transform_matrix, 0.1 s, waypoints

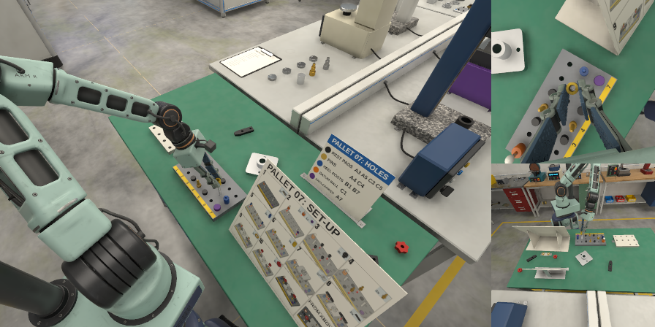R 395 59 977, 13 -34 -93, -94 -35 0, 19. Base. Camera 11 -274 1655, 56 31 -77, 47 -88 -2
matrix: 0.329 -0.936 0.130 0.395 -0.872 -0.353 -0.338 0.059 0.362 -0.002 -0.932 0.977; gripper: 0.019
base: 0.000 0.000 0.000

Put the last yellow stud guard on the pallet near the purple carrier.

matrix: 0.329 -0.935 0.130 0.396 -0.873 -0.354 -0.335 0.058 0.359 -0.003 -0.933 0.976; gripper: 0.000
